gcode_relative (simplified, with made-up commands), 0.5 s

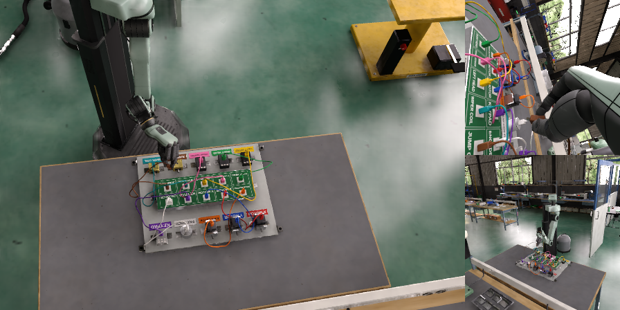R 431 -424 998, 34 -58 -74, 91 3 40, 1, tips 19 42 149, 22 69 151, 8 54 76, -13 51 67. Base. Camera 902 -1220 2754, -13 47 -87, 92 39 8

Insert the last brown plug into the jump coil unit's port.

G91 G1 X-4.0 Y64.1 Z-52.5 A-8.7 B19.6 C21.6 S0.0
